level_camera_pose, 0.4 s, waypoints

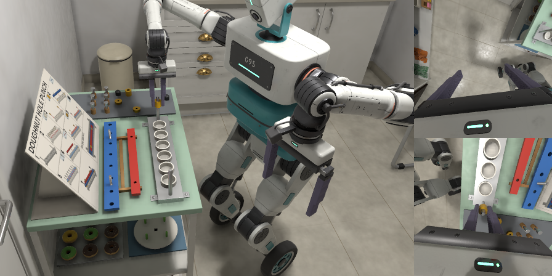R -134 873 1253, 0 100 0, -98 0 -19, 24. L 227 672 637, 0 100 0, -61 0 79, 128. Base. Camera 972, 4 64 77, 100 -6 0
R467718563500600500402500481024 L557668409500600500439500579128 B500500500

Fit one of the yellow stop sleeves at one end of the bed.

R467733563500600500402500481023
